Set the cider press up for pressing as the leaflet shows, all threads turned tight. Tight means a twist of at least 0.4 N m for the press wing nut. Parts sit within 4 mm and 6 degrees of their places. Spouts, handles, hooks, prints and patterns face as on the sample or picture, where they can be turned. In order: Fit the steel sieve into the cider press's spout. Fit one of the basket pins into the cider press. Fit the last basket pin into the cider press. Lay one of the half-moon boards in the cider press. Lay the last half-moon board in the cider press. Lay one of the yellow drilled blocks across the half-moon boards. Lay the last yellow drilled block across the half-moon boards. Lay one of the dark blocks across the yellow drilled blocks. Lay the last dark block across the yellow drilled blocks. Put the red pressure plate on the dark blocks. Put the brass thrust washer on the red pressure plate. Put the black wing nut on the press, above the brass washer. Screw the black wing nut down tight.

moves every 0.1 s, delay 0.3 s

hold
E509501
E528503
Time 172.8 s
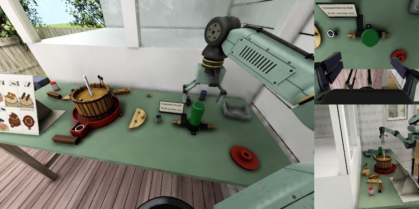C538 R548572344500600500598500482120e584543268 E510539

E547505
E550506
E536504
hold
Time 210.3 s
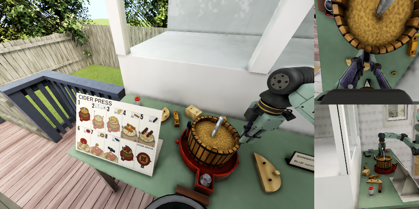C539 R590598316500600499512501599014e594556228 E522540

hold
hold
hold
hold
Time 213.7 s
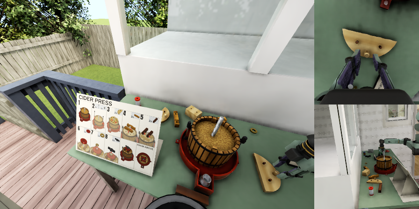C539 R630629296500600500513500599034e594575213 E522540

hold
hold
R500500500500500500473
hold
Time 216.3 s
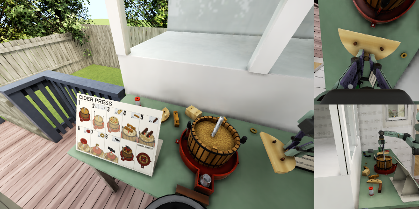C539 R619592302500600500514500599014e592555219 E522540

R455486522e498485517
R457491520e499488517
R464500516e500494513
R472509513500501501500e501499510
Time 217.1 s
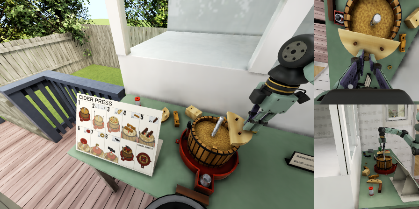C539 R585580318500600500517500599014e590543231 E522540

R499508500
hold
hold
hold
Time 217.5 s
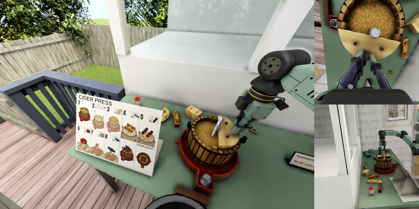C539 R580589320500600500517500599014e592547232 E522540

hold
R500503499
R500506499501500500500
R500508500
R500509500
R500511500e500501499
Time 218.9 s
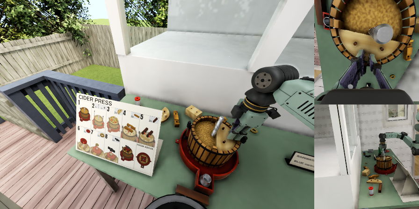C539 R580598319500600501517499599014e593550231 E522540

hold
hold
hold
hold
hold
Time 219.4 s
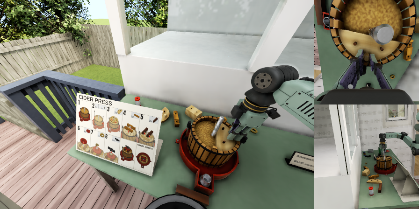C539 R580598319500600501517499599020e593550231 E522540

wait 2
R500495500
R500488500
R500479501500499500500
R499473503500498500500e495485506
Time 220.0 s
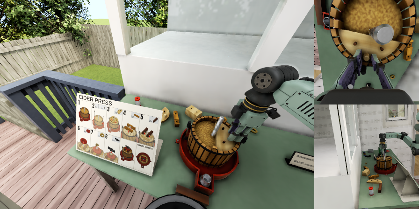C539 R580598319500600501517499599026e593550231 E522540

R498472509500497500500
R497475515500496499500
R495484522500496500500
R493492529499496500508
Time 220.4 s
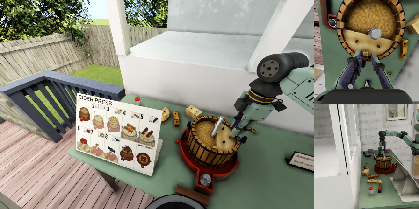C539 R580588320500600501515499599026e592547232 E522540

R489500537500495500500e499496538
R484507542500494500500e497497542
R477511542500493500500e496501543
R469513541501493500500e495503543
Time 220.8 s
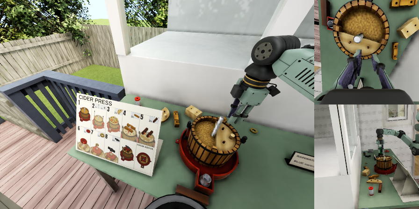C539 R578582331500600500509500600029e591543242 E522540

R463514538501493499500e493503541
R460514534501493499500e491503540
R457514532501493500500e489504539
R456513530500493501500e487504538
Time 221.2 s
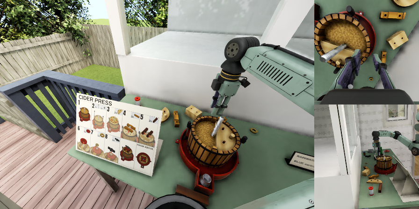C539 R565588350500600500498500600034e589543265 E522540

R454513529500492500500e484504539
R455513527501493500500e483505537
R454514528501493500500e480506538
R455515528501493500500e478507538
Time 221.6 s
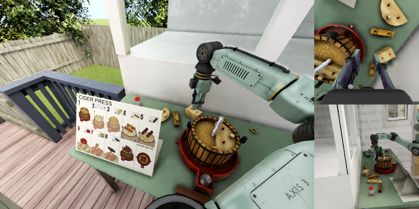C539 R546593364500600499487501599034e583545282 E522540

R458519525500493500500e479509533
R463524522500493501500e481513530
R470531519501494501500e485516525
R477534515501494500500e489517519
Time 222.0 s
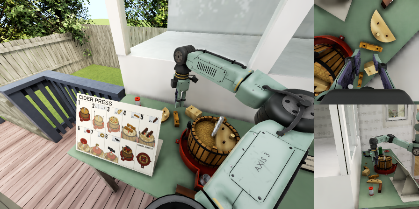C539 R529599374501600500478500598034e576547295 E522540

R485535509501495500500e494518514
R491533505500495500500e498517509
R496526503e501513504
R498517501e502508501
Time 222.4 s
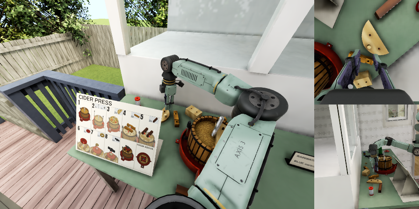C539 R517612381500600500469501595034e569553306 E522540

R500508500
hold
hold
hold
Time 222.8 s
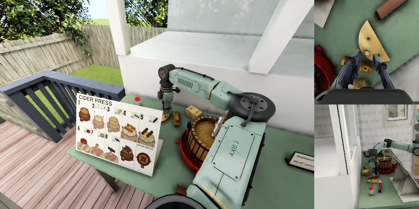C539 R516622382500600500466501594034e568559309 E522540

Re499493498
Re495479496
Re490468495
Re487465495
Re485467495
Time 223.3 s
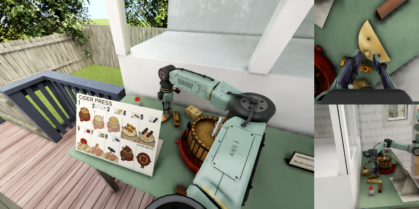C539 R516622382500600500466501594034e568558309 E522540

R500500500e484470496
Re482471496
Re483475497
hold
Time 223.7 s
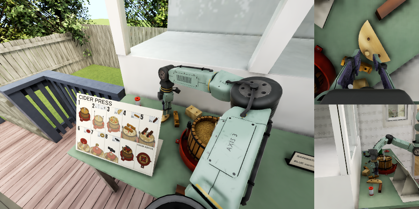C539 R516622382500600500466500594034e563544307 E522540

hold
hold
hold
R501505501
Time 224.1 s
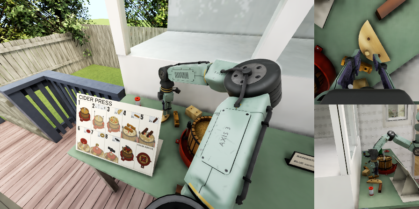C539 R516622382500600500466500594034e557535306 E522540

R503512502
R503518502501499501500e510517504
R501520501e513522504
R501517500500500500500e511521504
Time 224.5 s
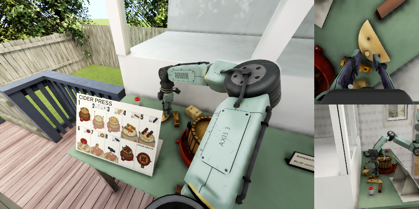C539 R516625383500600500466500594034e557536307 E522540

R500512500e506514503
Re503507501
hold
R500500500
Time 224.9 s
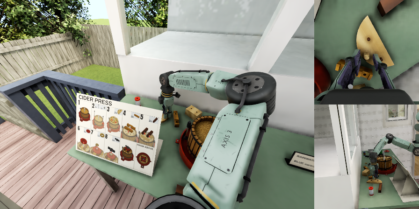C539 R517631383500600500465500594034e561544308 E522540

hold
R500500500500500500473
hold
hold
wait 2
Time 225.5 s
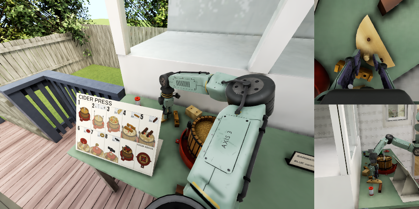C539 R517632383500600500465500594034e562545309 E522540

hold
hold
hold
hold
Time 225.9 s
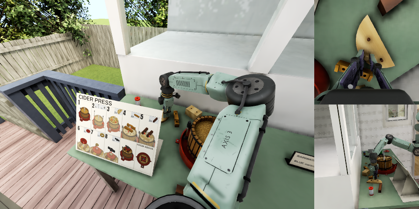C539 R517631383500600500465500594014e562545309 E522540

hold
R500495500
R500488500e504501498
R500478499e508504496
R499469498e511508495
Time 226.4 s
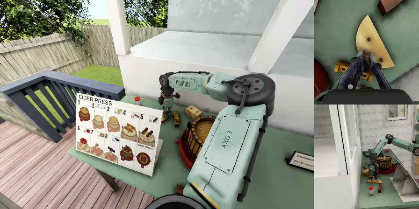C539 R517631383500600500465500594014e562545309 E522540

R498458496e511509495
R497451492e511509495
R496455486e510508495
R494461481e508501492
